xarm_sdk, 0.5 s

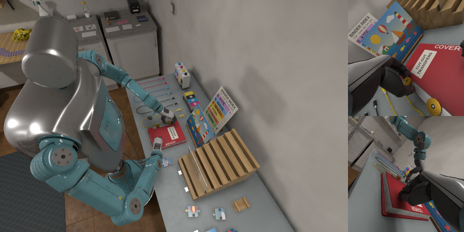R 321 55 36, 12 50 -86, 19 84 51, 0, tips 15 48 122, 24 52 126, 7 52 126. L 391 198 48, 0 -1 -100, -99 11 0, 30, tips 16 -24 124, 24 -69 125, 6 -69 125. Base. Camera 362 -462 1020, 6 59 -80, 100 -8 1
right.set_servo_cartesian([321.4, 54.8, 36.5, 149.2, 0.1, 166.9])
right.set_gripper_position(0)
right.move_thumb(15.4, 48.0, 121.7)
right.move_index(24.2, 51.9, 126.2)
right.move_middle(6.7, 51.9, 125.8)
left.set_servo_cartesian([390.7, 198.0, 47.9, -179.9, -0.6, -96.4])
left.set_gripper_position(264)
left.move_thumb(15.6, -24.5, 124.1)
left.move_index(23.9, -69.2, 125.1)
left.move_middle(6.3, -69.4, 125.4)
base.move(0.0, 0.0, 0.0)

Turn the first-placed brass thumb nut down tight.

right.set_servo_cartesian([321.3, 53.0, 28.4, 150.0, 0.0, 166.7])
right.move_thumb(16.2, 46.7, 121.7)
right.move_index(23.4, 47.6, 124.3)
right.move_middle(6.0, 47.4, 123.7)
left.set_servo_cartesian([391.6, 199.7, 47.3, -179.9, -0.3, -34.6])
left.set_gripper_position(262)
left.move_thumb(16.0, -24.9, 124.7)
left.move_index(23.9, -69.3, 125.0)
left.move_middle(6.3, -69.3, 125.5)
base.move(0.1, 0.0, 0.0)
